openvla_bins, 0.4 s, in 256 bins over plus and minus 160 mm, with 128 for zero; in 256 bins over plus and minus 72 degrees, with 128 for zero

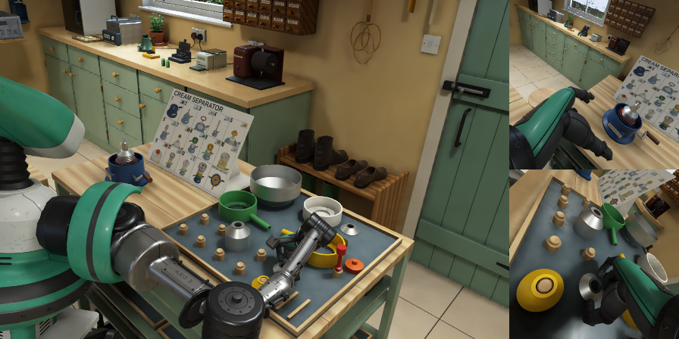R 82 264 1100, -5 89 44, -34 -43 83, 31, tips 16 16 109, 15 80 109, 6 44 65, -10 41 57, -21 40 53. L -633 -91 1366, 78 49 38, 14 45 -88, 96, tips 15 12 123, 23 -106 124, 6 -106 125, -10 -40 66, -21 -39 60. Base. Camera 738, 5 -89 -45

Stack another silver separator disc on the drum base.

120 93 123 128 129 128 42 128 128 128 128 128 128 128 129 126 127 129 127 128 128 127 128 128 128 128 128 128 255 128 128 128 128 128 128 128 128 128 128 128 128 128 128 128 128 128 128
